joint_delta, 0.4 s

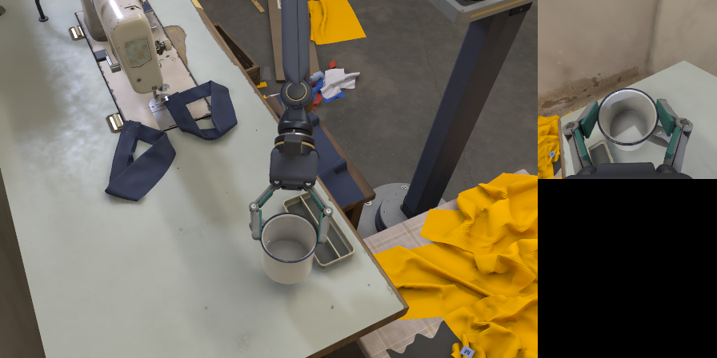R joints 24 95 67 87 4 -5 84, 659 311 121, 46 79 -40, 87 -50 0, 86. Camera 881 671 812, -28 -54 -79, -90 44 1

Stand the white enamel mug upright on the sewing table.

R499526502485489504488491
